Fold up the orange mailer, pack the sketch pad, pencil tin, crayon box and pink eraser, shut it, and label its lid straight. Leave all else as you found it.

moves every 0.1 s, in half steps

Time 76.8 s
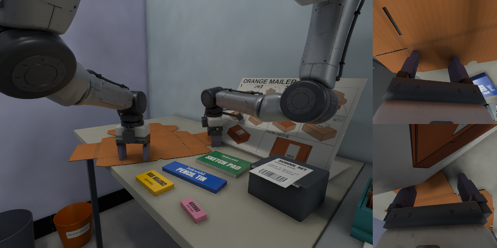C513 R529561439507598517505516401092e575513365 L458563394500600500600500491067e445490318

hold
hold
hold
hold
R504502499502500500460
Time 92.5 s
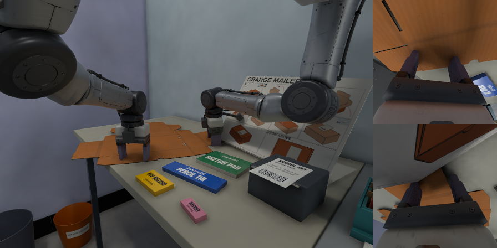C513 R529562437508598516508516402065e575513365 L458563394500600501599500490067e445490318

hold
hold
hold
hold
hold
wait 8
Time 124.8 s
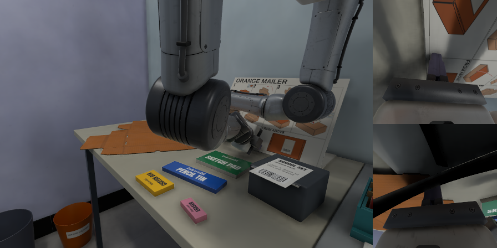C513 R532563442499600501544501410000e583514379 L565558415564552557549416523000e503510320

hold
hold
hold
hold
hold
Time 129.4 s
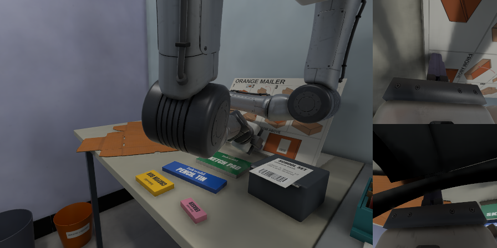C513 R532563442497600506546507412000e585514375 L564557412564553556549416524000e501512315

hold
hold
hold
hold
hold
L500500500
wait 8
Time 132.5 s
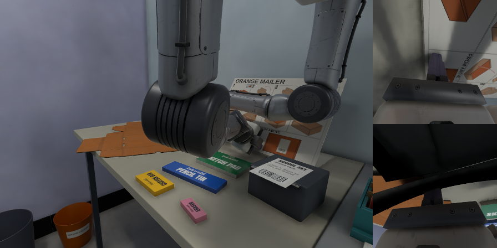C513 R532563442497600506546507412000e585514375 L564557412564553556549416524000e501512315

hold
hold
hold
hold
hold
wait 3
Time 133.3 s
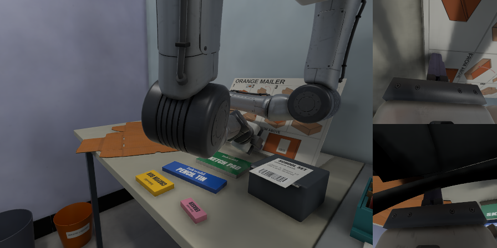C513 R532563442497600506546507412000e585514375 L564557412564553556549416524000e501512315

hold
hold
hold
hold
hold
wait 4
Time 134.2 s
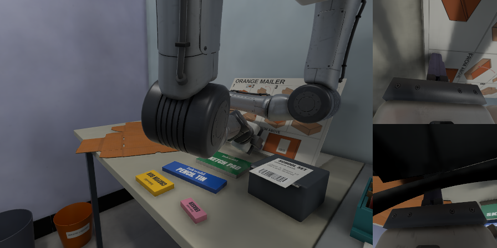C513 R532563442497600506546507412000e585514375 L564557412564553556549416524000e501512315

hold
hold
hold
hold
hold
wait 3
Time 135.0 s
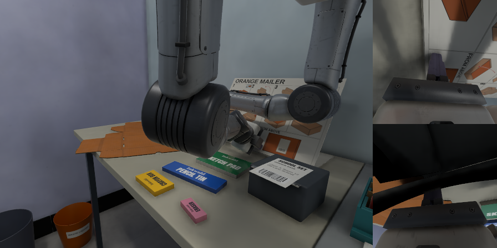C513 R532563442497600506546507412000e585514375 L564557412564553556549416524000e501512315

hold
hold
hold
hold
hold
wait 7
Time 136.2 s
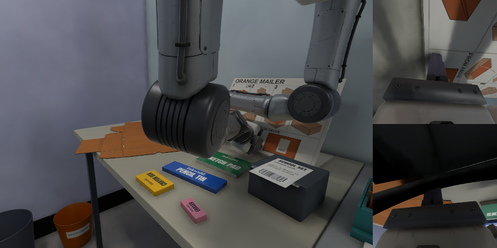C513 R532563442497600506546507412000e585514375 L564557412564553556549416524000e501512315

hold
hold
hold
hold
hold
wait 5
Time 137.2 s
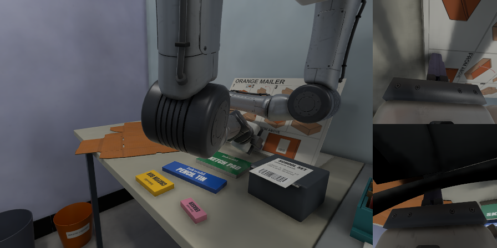C513 R532563442497600506546507412000e585514375 L564557412564553556549416524000e501512315

hold
hold
hold
hold
hold
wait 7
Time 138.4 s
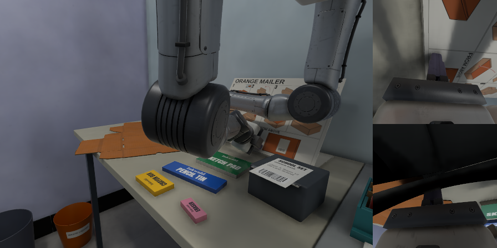C513 R532563442497600506546507412000e585514375 L564557412564553556549416524000e501512315

hold
hold
hold
hold
hold
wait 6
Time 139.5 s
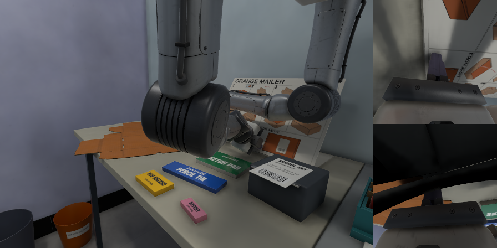C513 R532563442497600506546507412000e585514375 L564557412564553556549416524000e501512315

hold
hold
hold
hold
hold
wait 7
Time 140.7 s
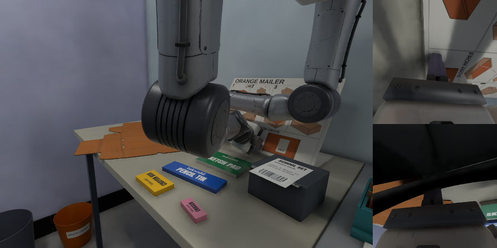C513 R532563442497600506546507412000e585514375 L564557412564553556549416524000e501512315

hold
hold
hold
hold
hold
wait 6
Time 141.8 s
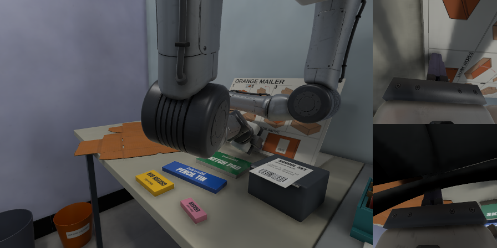C513 R532563442497600506546507412000e585514375 L564557412564553556549416524000e501512315

hold
hold
hold
hold
hold
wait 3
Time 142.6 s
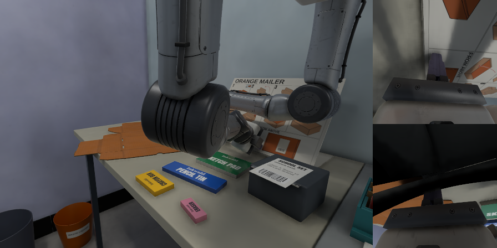C513 R532563442497600506546507412000e585514375 L564557412564553556549416524000e501512315

hold
hold
hold
hold
hold
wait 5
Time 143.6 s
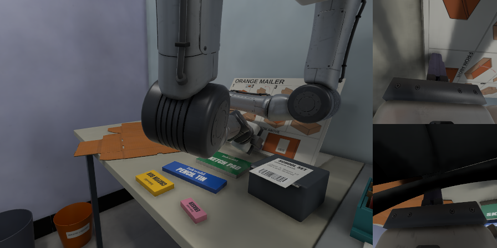C513 R532563442497600506546507412000e585514375 L564557412564553556549416524000e501512315

hold
hold
hold
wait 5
Le477496514
Le454490530
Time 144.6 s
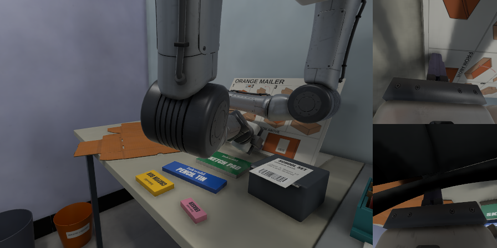C513 R532563442497600506546507412000e584514375 L565557412564553556549416524000e499511316

Le444486539
Le446482540
Le452480541
Le459480541
Le463480540
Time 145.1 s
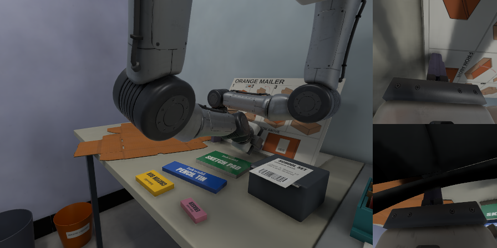C513 R532563442497600506546507412000e585514375 L564557412564553556549416524000e487507326

Le469480539
Le474478535
L501496504505500495500
L502486508513500486500
L503480512517500479500
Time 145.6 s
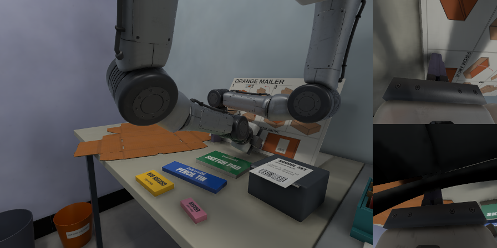C513 R532563442497600506546507412000e584514375 L564556413566548558545413521000e481503332

L503476514521500476500
L502476516521500476500
L503476512521500476500e498492517
L501478512521500476500e503494514
L500478510520502474500e509498510
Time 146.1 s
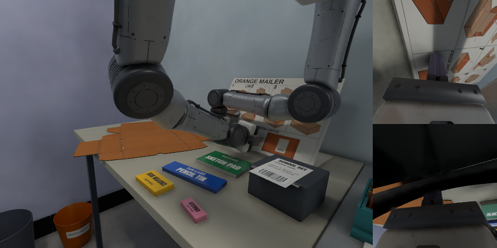C513 R532563442497600506546507412000e585514375 L565550416573522564526404504000e480501337

L503484512516502480500e515498511
L509496512508500490500e520498514
L516506513
L516512513
L515514511
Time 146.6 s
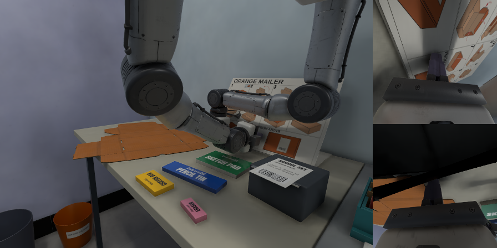C513 R531563442497600506546507412000e584514375 L567549419575510565517401496000e484500340

L515516511
L516514513
R505496503 L520508516
L523502517
R505494505 L526494520
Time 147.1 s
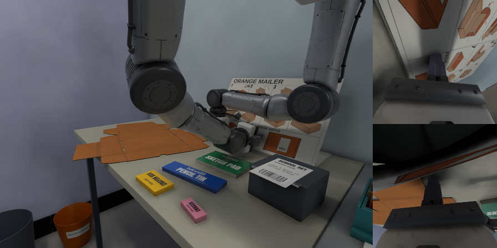C513 R530563441497600506546507412000e584514375 L567549420576510565516401496000e486500341

R506494507 L529488524
L533482525
R507494511 L536478528
R509494510e505500505 L536478530
R511494510 L536482528
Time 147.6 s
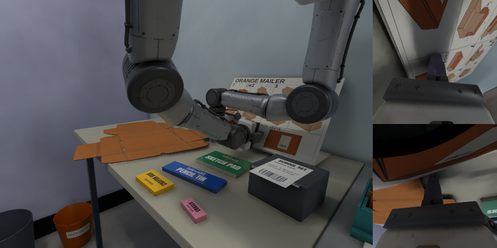C513 R529562440496600506546507412000e584514376 L568547420576512564518402498000e485499342

R513496509 L536486528504498499500
R511496510
hold
hold
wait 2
R514498513
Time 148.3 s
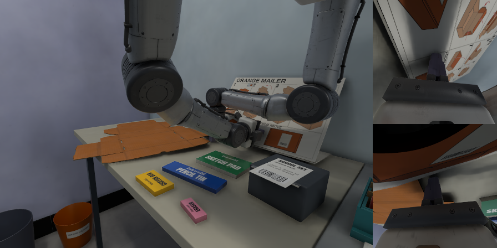C513 R529562440496600506546507412000e585514376 L568545421576512564518402498000e485499342

R518496514
R518494516
R520494516
R518496516
R516498513
